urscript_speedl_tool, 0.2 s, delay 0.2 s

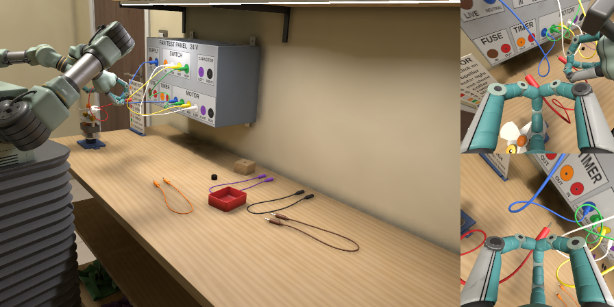R -406 308 1538, 49 71 51, 80 -14 -58, 0, tips 0 -10 133, 5 2 131, -7 6 134. L -510 264 1616, 88 46 9, 29 -38 -88, 1, tips 0 11 132, 5 -2 129, -8 -5 132. Base. Camera 533, 2 31 95, 100 -5 0

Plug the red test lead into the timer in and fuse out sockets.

speedl(in_tool([0.141, 0.059, 0.141, 0.03, 0.02, 0.03]), a=5) # right
rq_move(255) # right
set_thumb([0.000, 0.000, 0.000]) # right
set_index([0.000, 0.000, 0.000]) # right
set_middle([0.000, 0.000, 0.000]) # right
speedl(in_tool([0.093, -0.074, 0.184, 0.02, -0.04, -0.01]), a=5) # left
rq_move(255) # left
set_thumb([0.000, 0.000, 0.000]) # left
set_index([0.000, 0.000, 0.000]) # left
set_middle([0.000, 0.000, 0.000]) # left
set_base([0.000, 0.000, 0.00])
